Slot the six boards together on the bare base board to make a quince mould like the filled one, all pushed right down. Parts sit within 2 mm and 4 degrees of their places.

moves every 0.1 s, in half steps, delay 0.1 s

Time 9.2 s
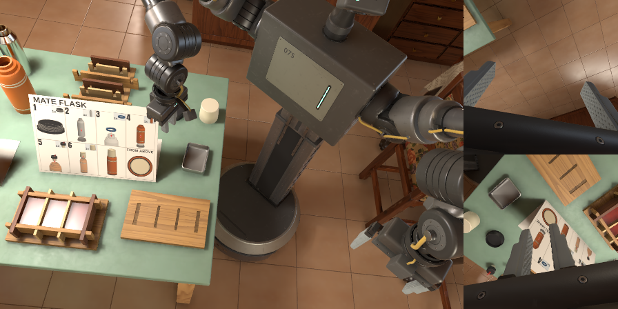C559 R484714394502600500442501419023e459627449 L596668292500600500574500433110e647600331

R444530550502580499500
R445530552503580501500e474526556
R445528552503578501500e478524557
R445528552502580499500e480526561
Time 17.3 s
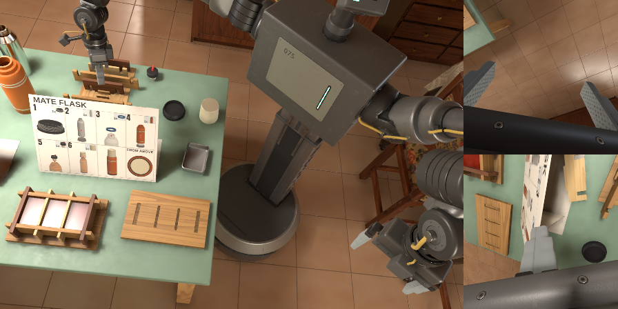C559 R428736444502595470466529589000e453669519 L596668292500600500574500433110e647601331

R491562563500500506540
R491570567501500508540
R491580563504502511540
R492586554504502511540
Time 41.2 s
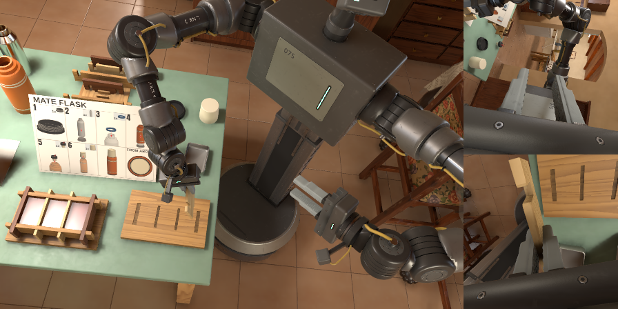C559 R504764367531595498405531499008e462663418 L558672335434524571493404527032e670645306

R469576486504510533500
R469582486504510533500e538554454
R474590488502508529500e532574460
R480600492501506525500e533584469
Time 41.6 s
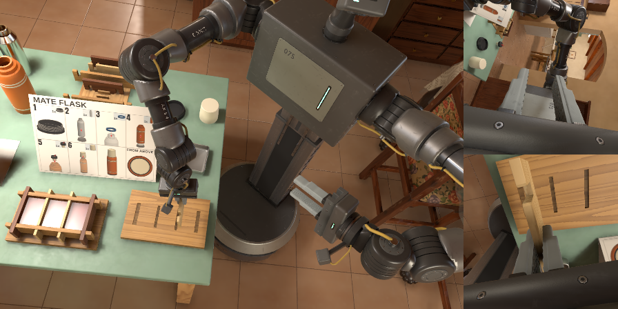C559 R498780364509600500401509506008e470669409 L558672335434524571493404527032e670646306

R488598496499504515500e524590483
R496590500e517586494
R499570503e508570504
R500550500498500501500e508550504
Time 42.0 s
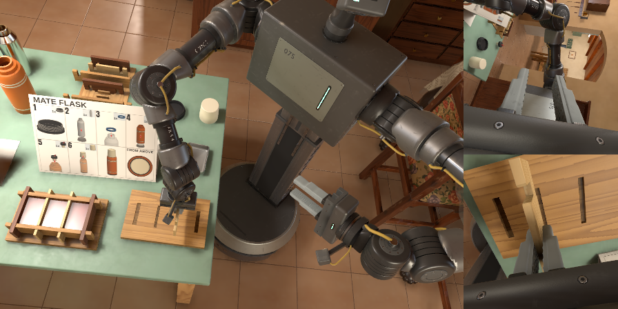C559 R496799363500600501400500508008e475689405 L558672335434524571493404527032e670645306

R500530500e502536506
R502518499e500526506
R501508502
hold
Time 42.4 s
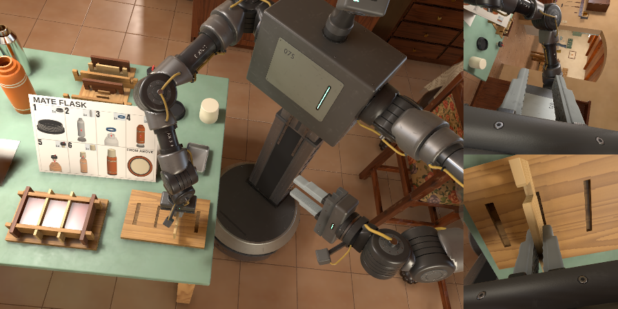C559 R496804363500600500400500508008e476694406 L558672335434524571493404527032e670646306

hold
hold
R499502498
R497506497
R496508500
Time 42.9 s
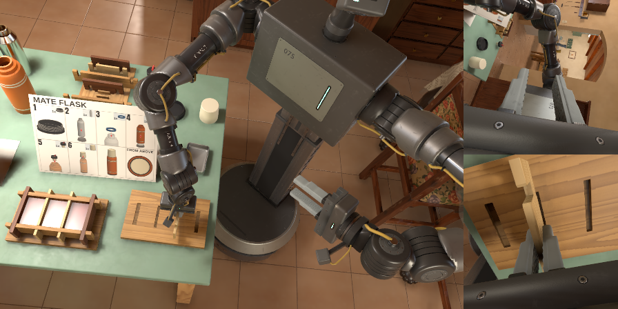C559 R496804363500600500400500508008e476695406 L558672335434524571493404527032e670646306

R498508501
R500510500
R502510499
R502510499
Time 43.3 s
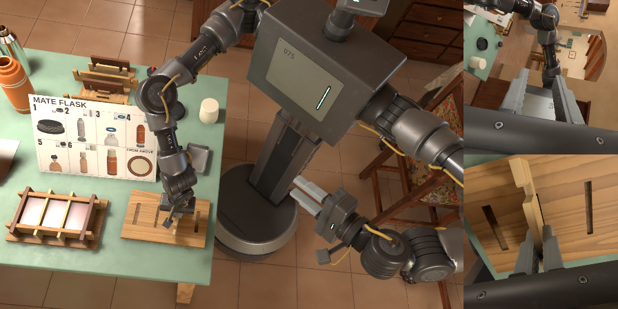C559 R495806363500600500400500508008e476696406 L558672335434524571493404527032e670646306

R502510499e501514504
R500510500e500518506
R496508501e497518510
R492504503e496512508
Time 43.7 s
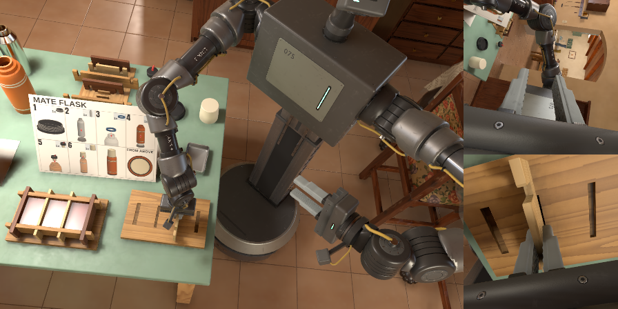C559 R496808363500600500400500508008e477699406 L558672335434524571493404527032e670646306

R495504504
R497502503
R500502504
hold
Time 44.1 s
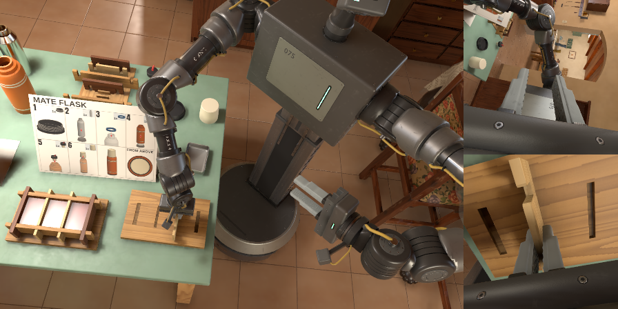C559 R495809363501600500400501508008e476701407 L559672335434524571493404527032e670645306

R499502498
R500502496
R500502496
R500504500
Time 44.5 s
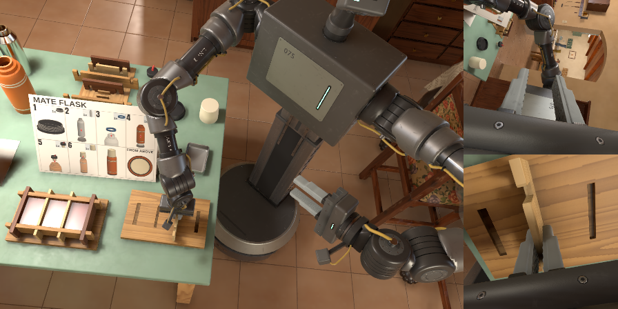C559 R495809363500600500400500508008e477701407 L558672335434524571493404527032e670645306

R500508500
R501510502
R501510502
hold
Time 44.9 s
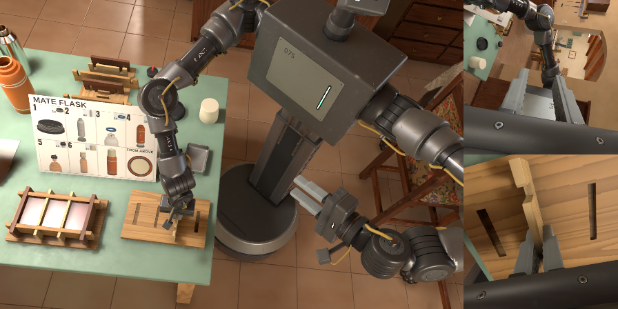C559 R495810363500600500400500508008e477702407 L559672335434524571493404527032e670645306

R501504502
R501502502
hold
hold
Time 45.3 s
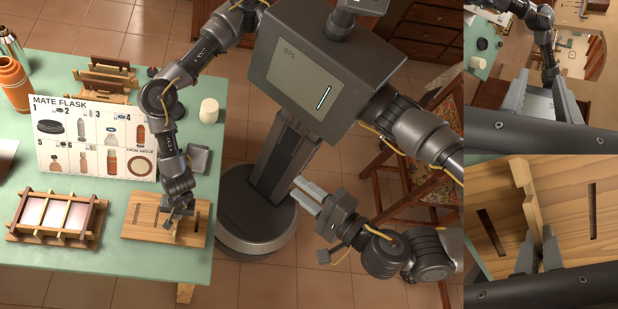C559 R495810363500600500400500508008e477702407 L558672335434524571493404527032e670645306

hold
R500502500500500500516
hold
hold
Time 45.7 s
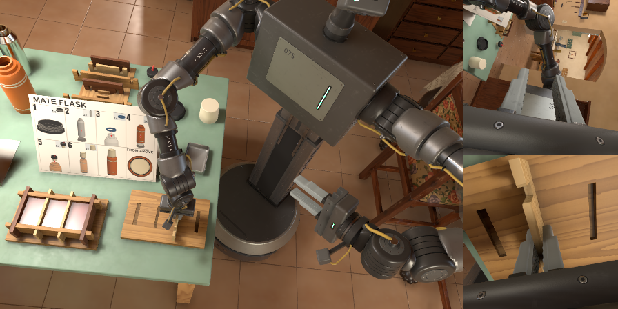C559 R495810363500600499400500508011e477702407 L559672335434524571493404527032e670645306

hold
R501494502
R501468502
R501438502
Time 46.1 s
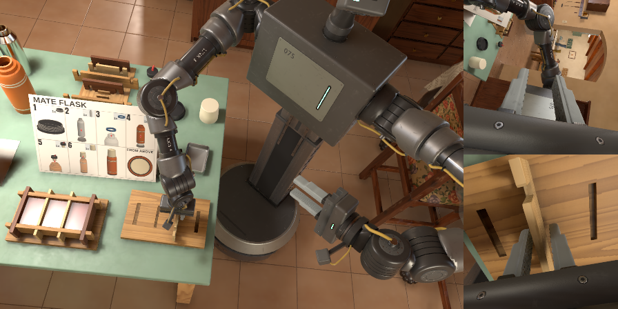C559 R495809363500600500400500508024e477702407 L558672335434524571493404527032e670645306

R503414514500502500500
R511408534501504497500
R515414563504510494500
R519422587509514488500
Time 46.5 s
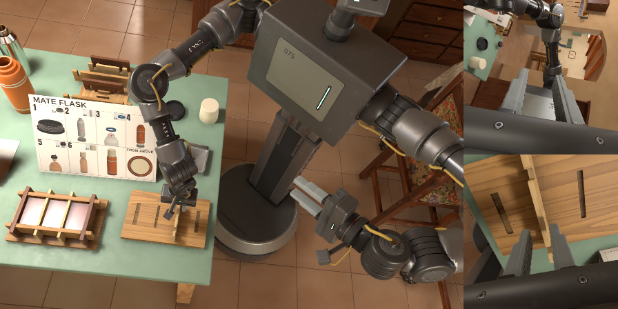C559 R497793367500600499400501510024e471692410 L558672335434524571493404527032e670645306

R523432604512520481500e441460564
R524436611513522476500
R521440614514524476500
R519444616515524477500
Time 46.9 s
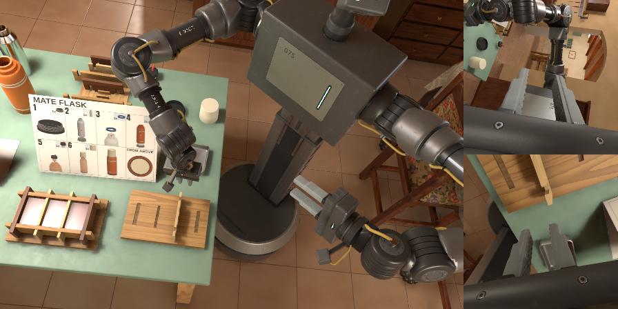C559 R501780386512599505403511523024e459683422 L558672335434524571493404527032e670645306

R514448619515526482500
R507450619513526484500
R499454620513528489500
R493458620514528491500e464476611
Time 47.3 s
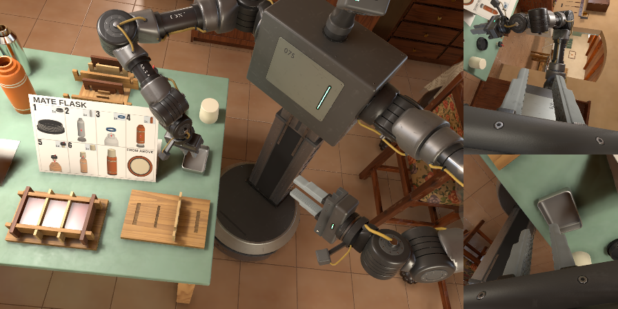C559 R503770409525596510410519540024e449679440 L558672335434524571493404527032e670645306

R482464619512528493500e470476622
R473470617511530494500e478476636
R459478615511530496500
R445488612510530498500
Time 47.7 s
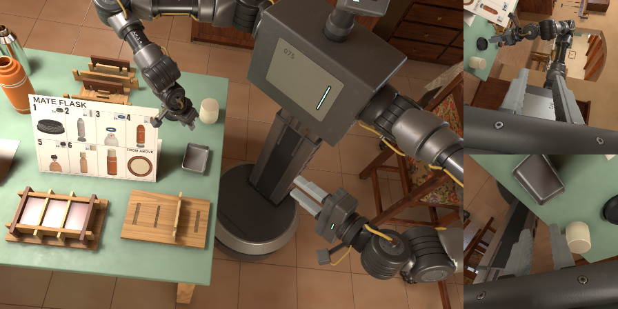C559 R498763434531594511423519561024e442674472 L558672335434524571493404527032e670645306

R432496604511530500500
R423504597509532501500
R415510589508532504500
R411516584508530504500
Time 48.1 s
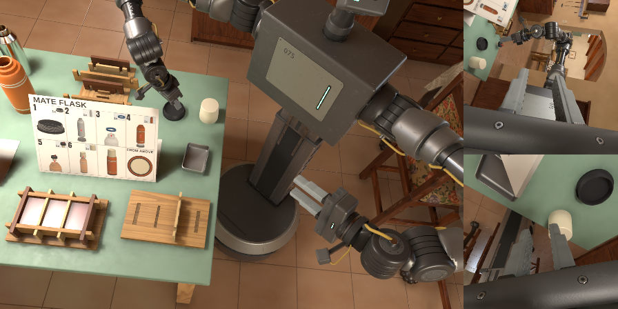C559 R485762451533594509435515575024e444674494 L558672335434524571493404527032e670645306

R407520577508530505500
R402524574507530506500
R401526573505530509500
R399528573506530511500
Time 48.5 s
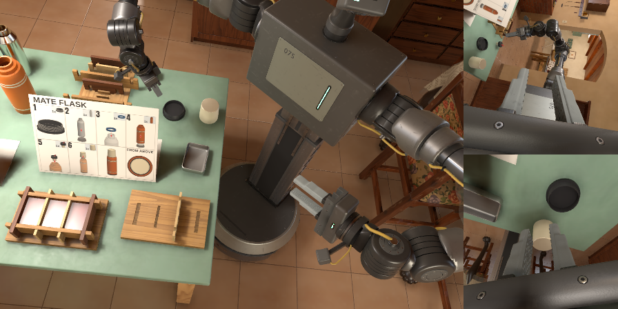C559 R467766466532595506451511587024e450676515 L558672335434524571493404527032e670645306

R398528571506530511500
R398528571507530512500
R399528573505528513500
R400528575506528515500
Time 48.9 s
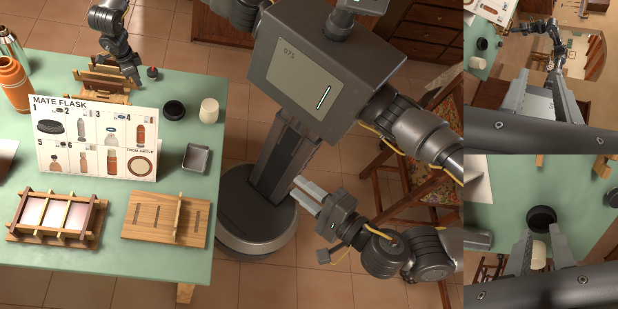C559 R448772480527596504470505595024e455677524 L558672335434524571493404527032e670645306

R403528578504526516500
R404528582502526518500
R406526586501524521500
R408524587501524525500
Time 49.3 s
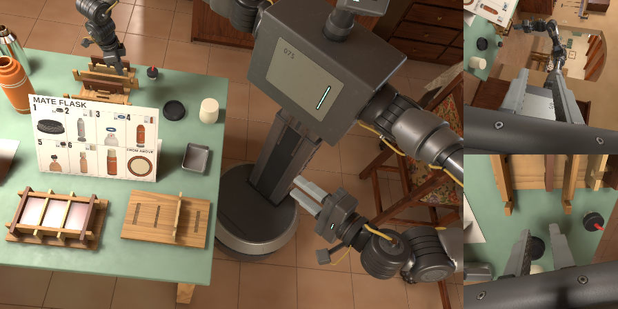C559 R430777496518598501487501599024e457678528 L558672335434524571493404527032e670645306

R409524589501522525500
R413524587502520523500
R423522581502516516500
R438520568500514513500
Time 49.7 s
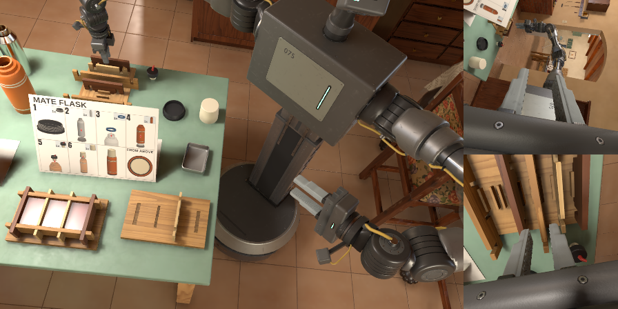C559 R413782513504600500502500600024e459679531 L558672335434524571493404527032e670645306

R455520551
R468518535
R480514520
R487508511
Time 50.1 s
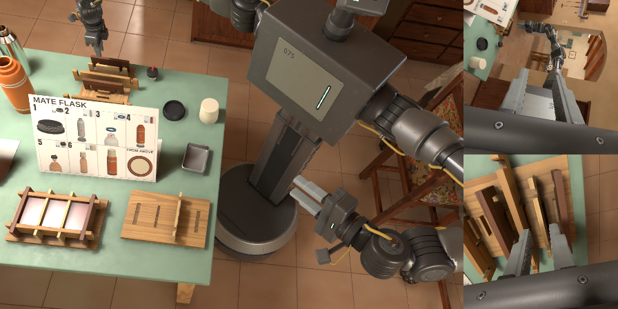C559 R405786523500600500506500600024e457682527 L558672335434524571493404527032e670645306

hold
R499502503
hold
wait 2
R519522493
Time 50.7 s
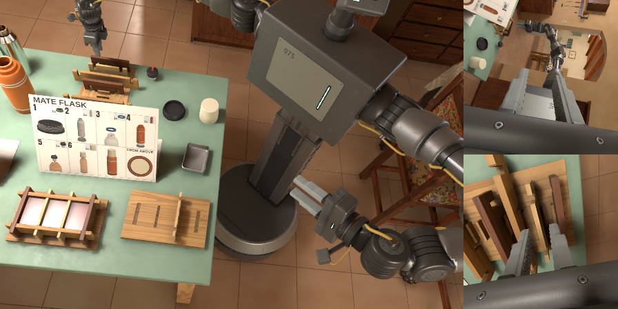C559 R404786524500600500506500600024e457683526 L558672335434524571493404527032e670645306

R536550487
R539580486
R528594490
R514590493
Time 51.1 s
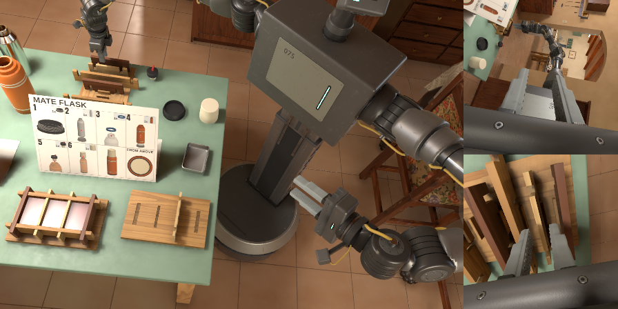C559 R409794522500600500506500600024e457684526 L558672335434524571493404527032e670645306

R505572496
R498548501
R501532502
R501516502501500502500
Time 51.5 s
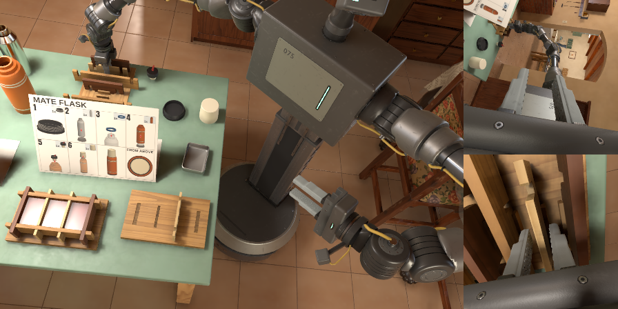C559 R410810521500600500506500600024e454694519 L558672335434525571493404527032e670645306

hold
hold
R500498500500500500477
hold
